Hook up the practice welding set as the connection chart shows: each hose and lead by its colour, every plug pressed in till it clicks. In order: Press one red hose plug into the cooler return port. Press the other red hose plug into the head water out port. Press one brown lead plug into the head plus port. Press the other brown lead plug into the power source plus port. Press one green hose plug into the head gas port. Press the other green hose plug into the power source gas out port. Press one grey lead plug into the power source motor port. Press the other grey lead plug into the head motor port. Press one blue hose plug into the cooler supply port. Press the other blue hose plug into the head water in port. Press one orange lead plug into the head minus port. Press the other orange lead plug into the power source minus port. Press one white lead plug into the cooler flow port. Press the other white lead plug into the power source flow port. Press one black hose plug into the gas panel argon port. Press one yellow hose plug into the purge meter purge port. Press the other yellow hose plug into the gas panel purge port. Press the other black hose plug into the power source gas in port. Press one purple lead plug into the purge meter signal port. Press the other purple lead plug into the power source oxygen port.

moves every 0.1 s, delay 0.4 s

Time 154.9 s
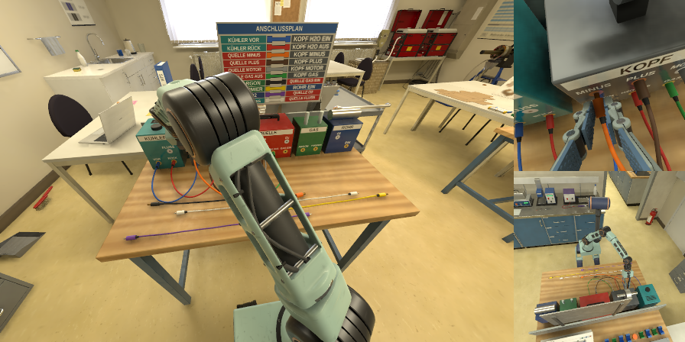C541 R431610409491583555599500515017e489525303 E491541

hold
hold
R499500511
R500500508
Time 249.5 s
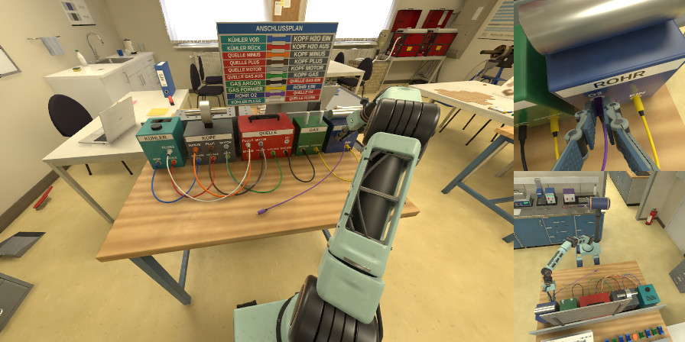C541 R605610440491582556599500517013e567538326 E491541

hold
hold
hold
R500499499
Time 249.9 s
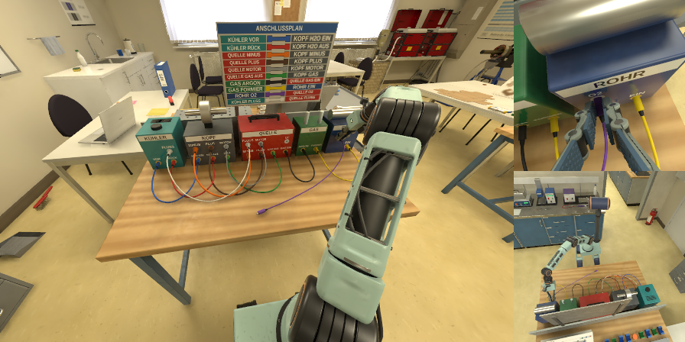C541 R604610440491582556599500516013e567538325 E491541

R500493495
R500486489500499500500
R498478479500498500500
R493474472500496500500
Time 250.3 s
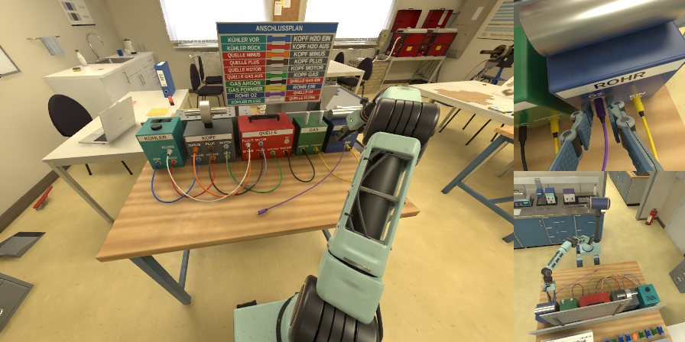C541 R604610440491582556599500516024e567538326 E491541

R482480467500491500500
R472492467499486500500
R467501470499483500500
R467504473499481500500
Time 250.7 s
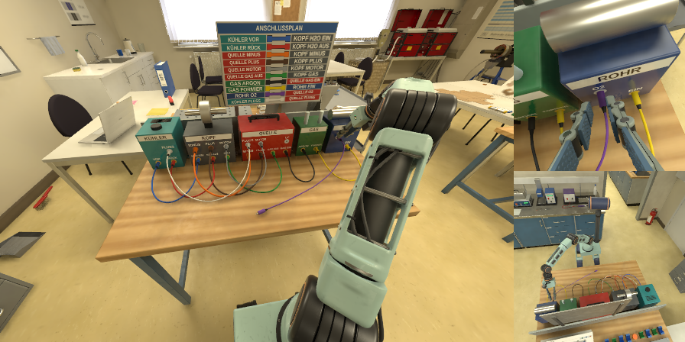C541 R604603434490582556598500518024e566533321 E491541

R468505474499481501500
R468505474499481501500
R467505474499481500500
R467506474499481500500
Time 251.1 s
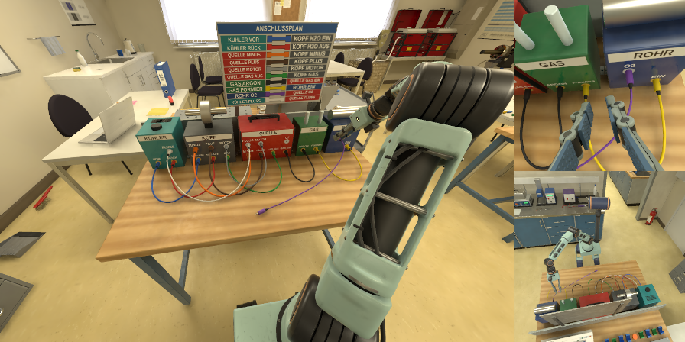C541 R594599422481582554594499535024e563523310 E491541

R468506474499482500500
R468506473499482500500
R468505473499481500500
R469505474499481501500
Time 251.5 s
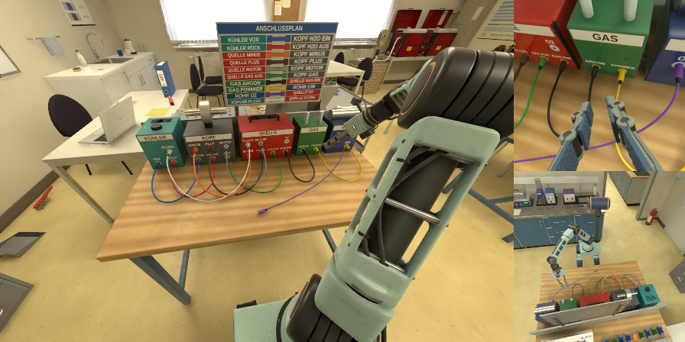C541 R578601409465582545578499562024e562519304 E491541

R468505474499481501500
R468505474499482500500
R468504474500482500500
R468505474500481500500
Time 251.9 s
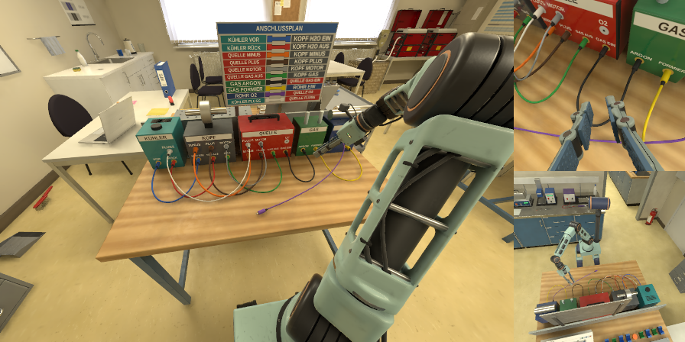C541 R565603397454583533558499581024e559516299 E491541

R468505473499481500500
R468505474499482500500
R469505474499482500500
R469505473499481500500
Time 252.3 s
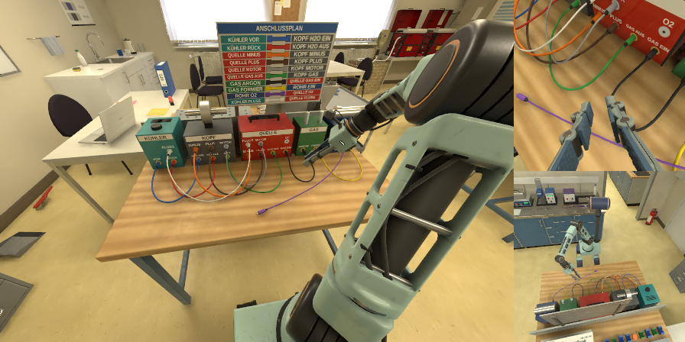C541 R551605385447582520534499594024e557513296 E491541

R469505473499482500500
R468505474499482500500
R469504474500482500500
R469503474500481500500
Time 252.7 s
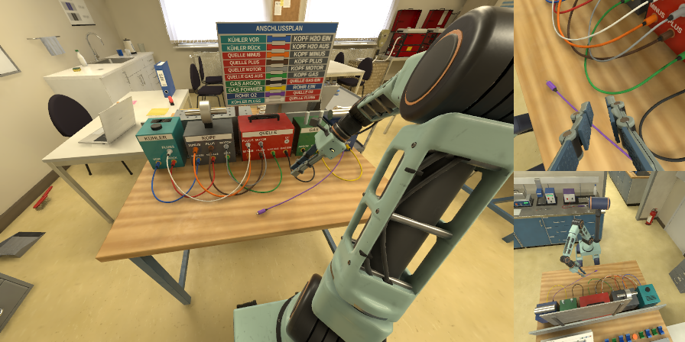C541 R537607373444583504507500600024e553512294 E491541

R468503473499481500500
R467503473499483500500
R470510475500486500500
R475518479500490500500
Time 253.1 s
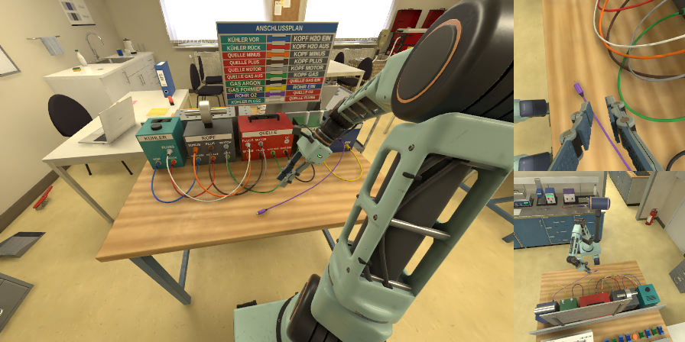C541 R524609362445583489480500598024e549510292 E491541

R485520488499494501500
R494517495
R500510499
hold
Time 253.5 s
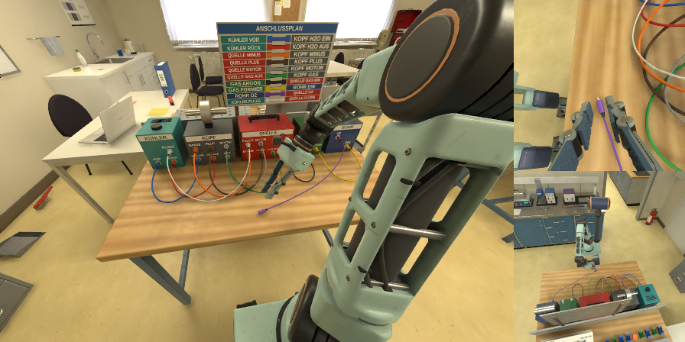C541 R510613350449583476458500591024e545509291 E491541

R500500500
hold
R500501500
R500508501
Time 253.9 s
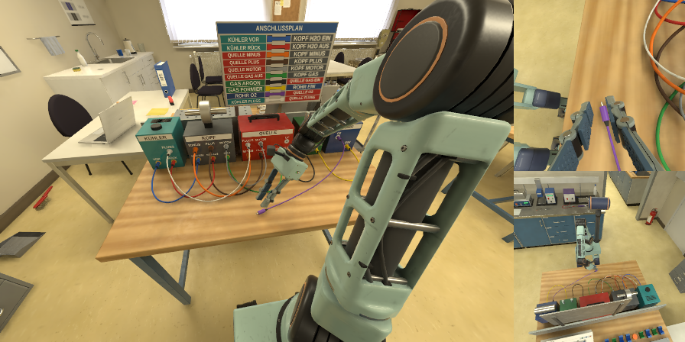C541 R508619348450582474454500589024e545510294 E491541

R501515501
R501520501500500501500
R501522501
R501520501
R500515500
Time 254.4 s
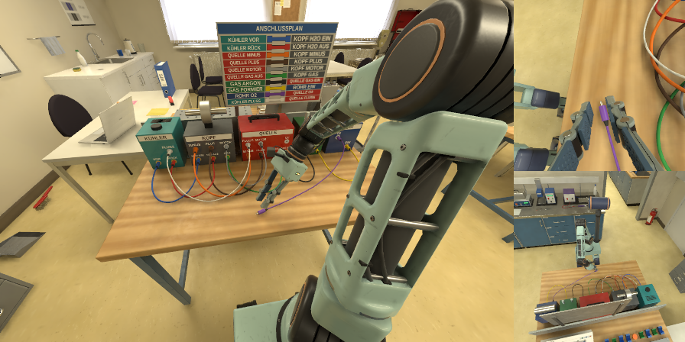C541 R508620348450582474455500589024e546510295 E491541

R500510500
R500508500
hold
R500501500
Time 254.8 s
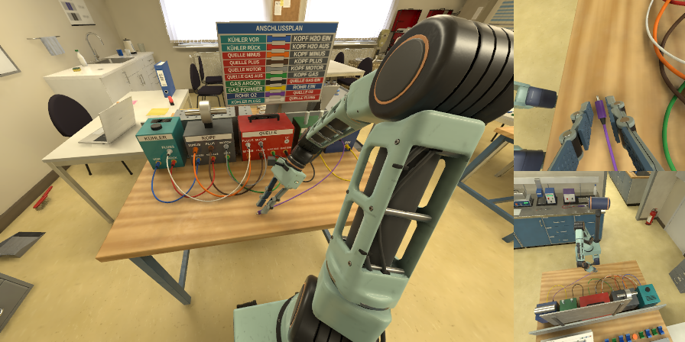C541 R508629348449582474454500589024e549513300 E491541

hold
hold
R500500500500500500476
hold
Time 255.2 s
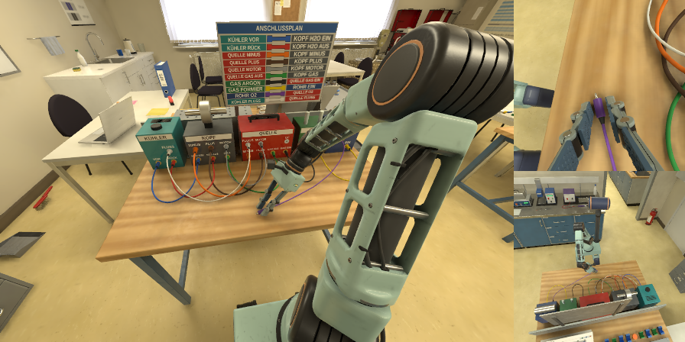C541 R508632348449582474455500589024e550514302 E491541

hold
hold
hold
hold
R500495500
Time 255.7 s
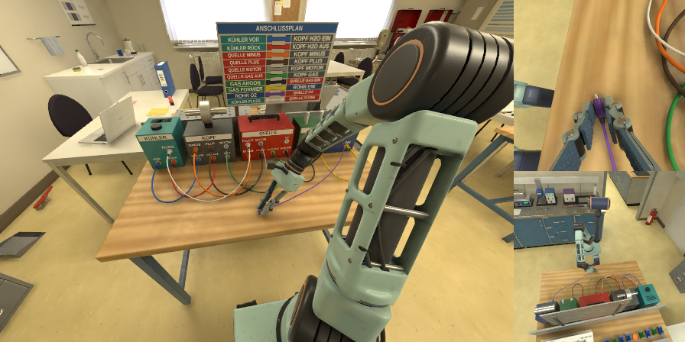C541 R508632348449582474455500589014e550514302 E491541

R501486501
R502477504500502500500
R504470508500507500500
R507470512500513500500
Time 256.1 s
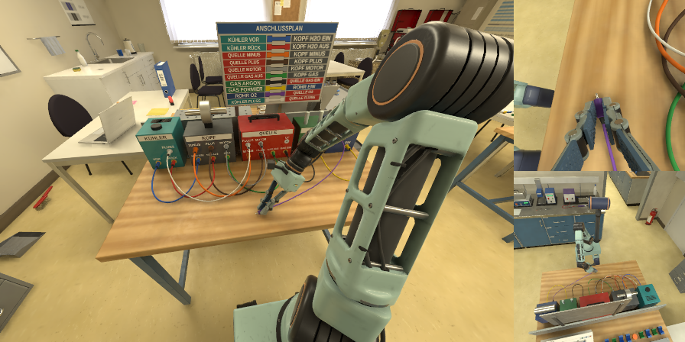C541 R508632348449582474455500589013e550514302 E491541

R509478516500516500500
R510486519500518501500
R511492521500519501500
R511494521500519500500
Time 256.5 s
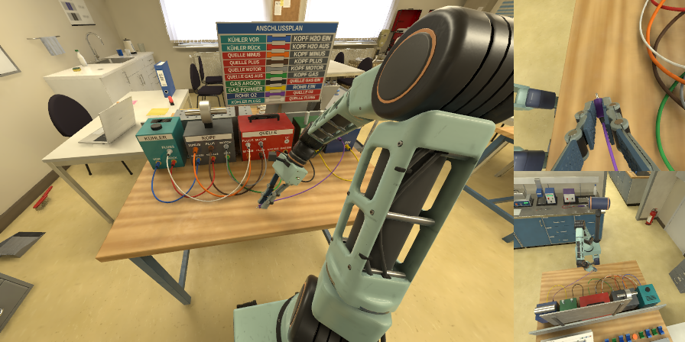C541 R509623350448582477459500591013e547511296 E491541

R511494521500519500500
R512494522500519500500
R512494521500518500500
R512494521500518500500
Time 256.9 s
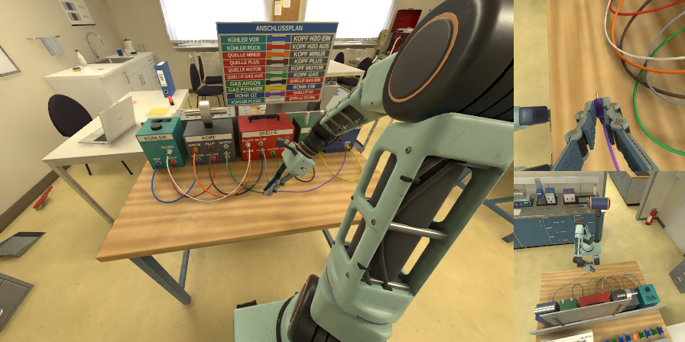C541 R513616358443582491484500599013e546509291 E491541

R512493521501519500500
R512493521501519499500
R511493521500519499500
R511493522500519500500
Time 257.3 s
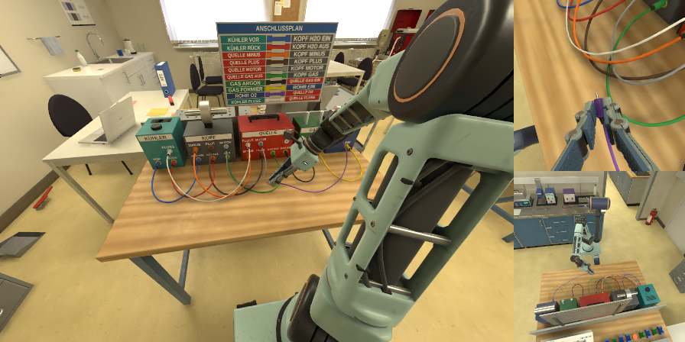C541 R517614366443582505509500600013e546509289 E491541

R512493522501519500500
R512494521501518500500
R512494521500518500500
R512494521500519500500
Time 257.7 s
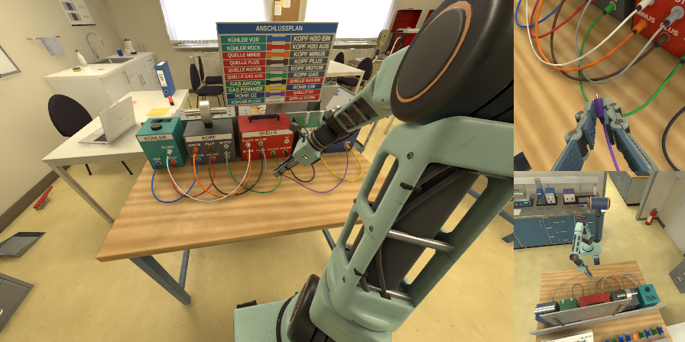C541 R523611377448582522539500592013e544508287 E491541

R513495521500519500500
R512496521501519500500
R512497522501519500500
R512497522500519499500
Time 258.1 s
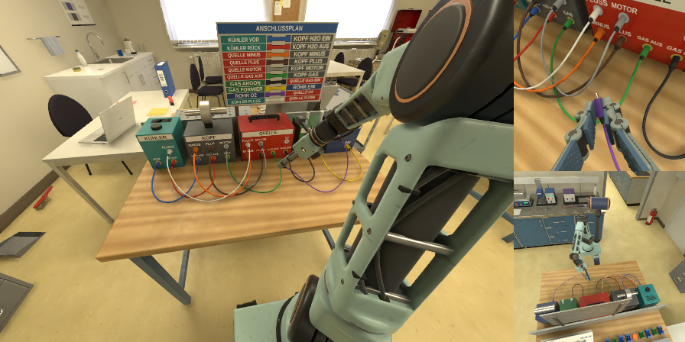C541 R528608386456582535563501578013e543507286 E491541

R513499522500519500500
R511501522500518500500
R510503522500519500500
R506505526501517500500
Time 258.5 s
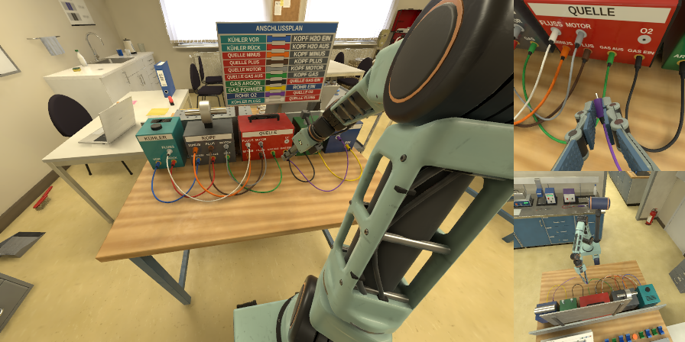C541 R533606394466582545580501560013e542507286 E491541

R502508530501515500500
R499509530500511500500
R497505524
R498501515
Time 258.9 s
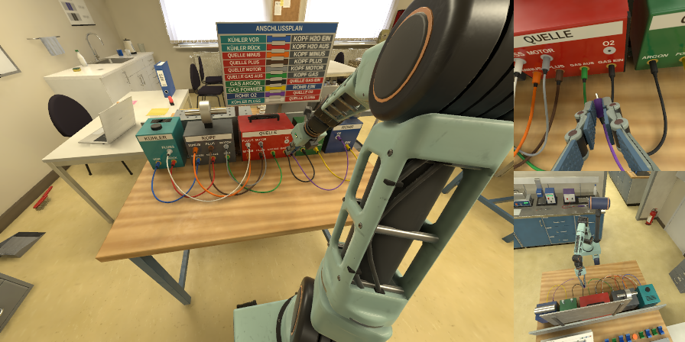C541 R538607406482583553595501532013e540508290 E491541

R499499506
hold
hold
hold
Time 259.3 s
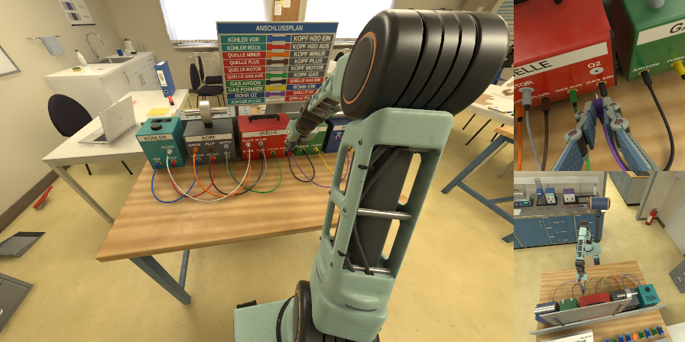C541 R538610416490583555599501517013e538512300 E491541

R502500503
R504500506500501499500
R505500508
R502501509501500500500
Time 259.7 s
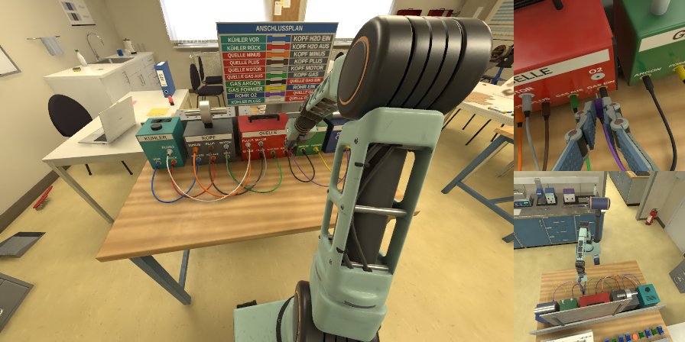C541 R538610419490583556599500516013e538512301 E491541

R501500509501500500500
R500500509
R498500509
R498500509
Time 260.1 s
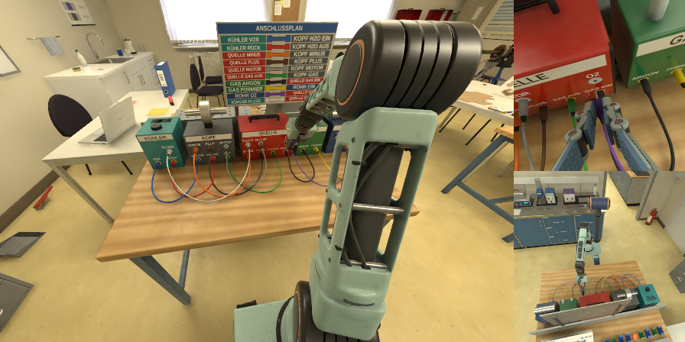C541 R539610421492583556599500516013e538513303 E491541

R499500509
R499499509
R499500510
R499500512
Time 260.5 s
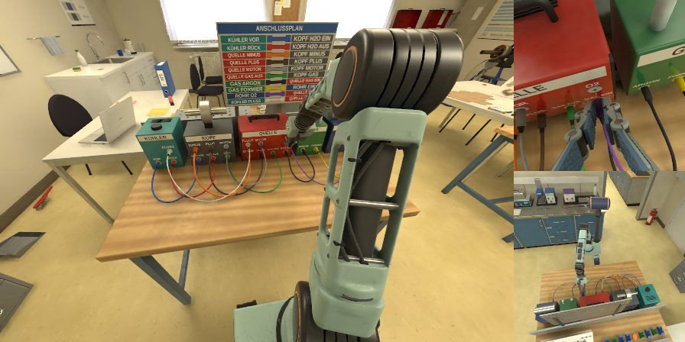C541 R539610425491582556599500516013e538515306 E491541

R499500513
R498500515
R499500512
hold
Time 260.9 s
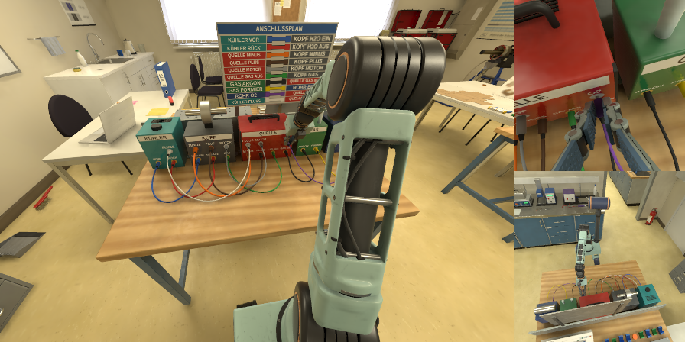C541 R538610428491583555599500516013e538516309 E491541

R499500509
R500500507
R500500503
R501500500
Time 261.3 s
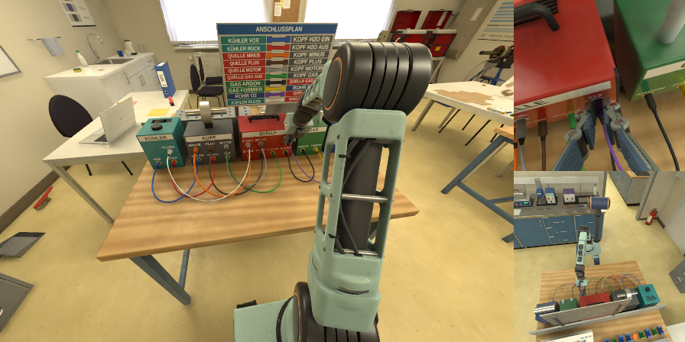C541 R538610430491584554599500516013e537517312 E491541

R501500499
hold
hold
R501499500500500500522
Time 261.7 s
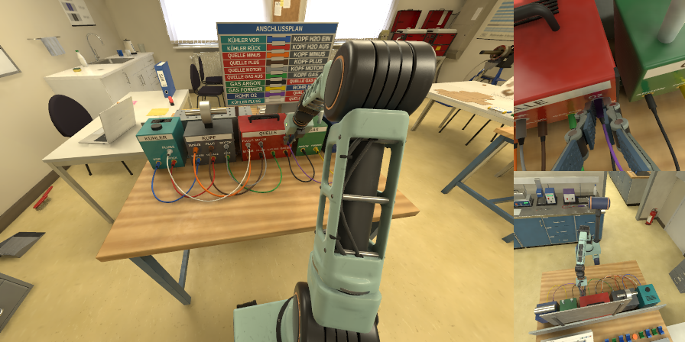C541 R538610429491583555599500516013e538517310 E491541

hold
hold
hold
hold
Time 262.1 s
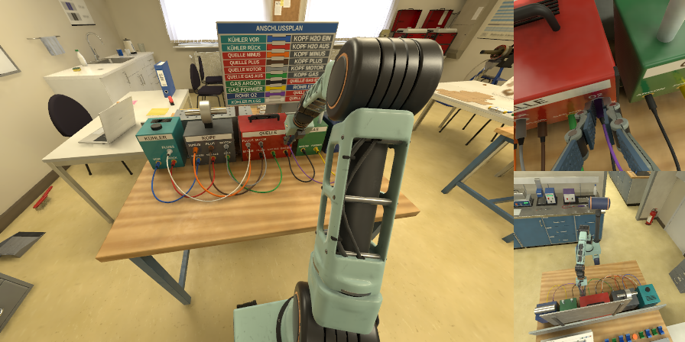C541 R538610429491582556599500516013e538516309 E491541

hold
R500497497
R500490492
R501480485
